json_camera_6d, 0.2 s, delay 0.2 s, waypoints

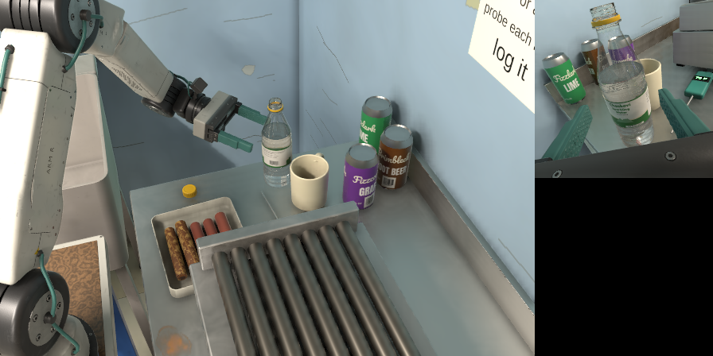R -24 -94 1177, 90 39 -18, -41 64 -65, 81. Camera 846, -4 -73 -68
{"arm": {"position": [-0.024, -0.094, 1.177], "rotation": [0.142, -0.661, -0.737, -0.410, 0.638, -0.651], "gripper": 0.081}}

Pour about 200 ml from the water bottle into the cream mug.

{"arm": {"position": [0.027, -0.064, 1.170], "rotation": [0.147, -0.659, -0.738, -0.409, 0.639, -0.651], "gripper": 0.081}}
